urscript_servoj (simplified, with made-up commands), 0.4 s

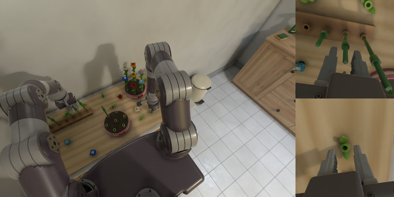R joints 17 42 41 98 11 -1 61, 347 -277 53, 0 0 -100, -100 -2 0, 32. L joints -2 60 13 65 0 42 2, 571 168 136, 0 0 -100, 0 -100 0, 28. Torso joints 820. Base. Camera 3 -36 881, 45 -27 -85, -51 -86 0
right: servoj([0.2961, 0.7253, 0.7133, 1.7164, 0.1962, -0.0153, 1.0604])
right: rq_move(168)
left: servoj([-0.0388, 1.0485, 0.2204, 1.1288, 0.0037, 0.7403, 0.0349])
left: rq_move(180)
set_torso([0.820])
set_base([0.000, 0.000, 0.0000])

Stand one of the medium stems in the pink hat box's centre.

right: servoj([0.2964, 0.7242, 0.7150, 1.7158, 0.1957, -0.0153, 1.0607])
left: servoj([-0.0384, 1.1176, 0.1934, 1.0539, 0.0034, 0.7682, 0.0350])
